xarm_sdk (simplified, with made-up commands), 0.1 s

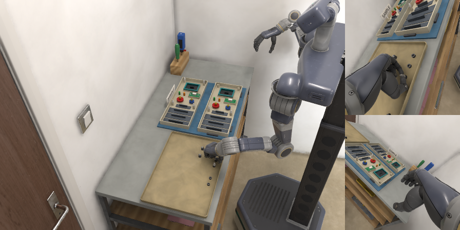R 353 -386 231, 11 22 -97, 84 50 21, 66, tips 14 6 125, 21 87 126, 4 87 125, -12 88 122, -28 89 109. L 320 315 12, 0 -1 -100, -88 47 0, 1, tips 17 -34 106, 18 -57 108, 6 -44 66, -10 -41 59, -21 -40 54. Base. Camera -84 1281 1228, 41 -63 -66, -86 -51 -5
right.set_servo_cartesian([353.2, -386.4, 230.7, 167.8, -7.7, 122.6])
right.set_gripper_position(583)
right.move_thumb(14.4, 6.4, 124.7)
right.move_index(21.0, 87.3, 125.6)
right.move_middle(4.0, 87.3, 125.1)
right.move_ring(-12.4, 87.9, 121.7)
right.move_little(-27.9, 89.4, 109.2)
left.set_servo_cartesian([320.4, 314.6, 12.3, -179.8, -0.2, -118.3])
left.set_gripper_position(8)
left.move_thumb(17.3, -34.2, 106.1)
left.move_index(18.4, -56.5, 108.4)
left.move_middle(6.4, -43.8, 66.4)
left.move_ring(-9.6, -40.7, 59.0)
left.move_little(-21.3, -40.3, 53.6)
base.move(0.0, 0.0, 0.0)

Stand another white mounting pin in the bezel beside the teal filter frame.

right.set_servo_cartesian([353.2, -386.2, 230.8, 167.8, -7.7, 122.6])
right.set_gripper_position(586)
right.move_thumb(14.5, 6.1, 124.7)
right.move_index(21.0, 87.2, 125.7)
right.move_middle(4.1, 87.1, 125.3)
right.move_ring(-12.5, 88.6, 121.7)
right.move_little(-27.2, 90.3, 108.7)
left.set_servo_cartesian([321.3, 314.0, 31.1, -179.8, -0.3, -118.3])
left.set_gripper_position(0)
left.move_thumb(17.5, -36.4, 104.8)
left.move_index(18.8, -52.8, 106.7)
left.move_middle(6.3, -43.7, 66.0)
left.move_ring(-10.5, -41.5, 58.4)
left.move_little(-21.1, -41.0, 52.9)
